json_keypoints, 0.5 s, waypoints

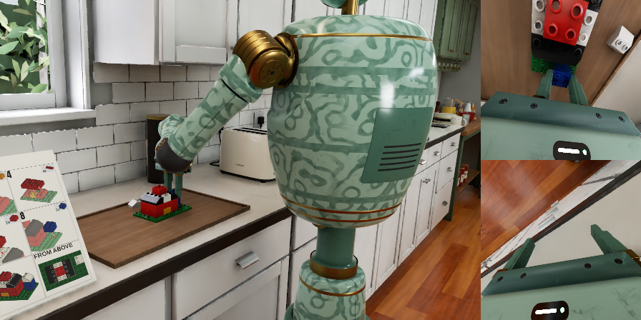R 436 -366 985, 0 0 -100, 0 100 0, 110. L 459 276 961, 1 0 -100, 90 44 0, 30. Base. Camera -778 763 1374, 84 -50 -22, -50 -86 4
{"right": {"points": [436.3, -366.3, 1105.3, 436.2, -431.3, 985.3, 436.2, -301.3, 985.3]}, "left": {"points": [458.2, 276.9, 1080.9, 481.4, 287.7, 961.0, 436.3, 265.3, 960.8]}, "base": [0.0, 0.0, 0.000]}

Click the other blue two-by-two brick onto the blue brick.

{"right": {"points": [436.2, -366.2, 1105.4, 436.2, -431.2, 985.4, 436.2, -301.2, 985.4]}, "left": {"points": [458.6, 276.9, 1079.5, 487.6, 290.5, 959.6, 430.8, 262.5, 959.4]}, "base": [0.0, -0.2, 0.000]}
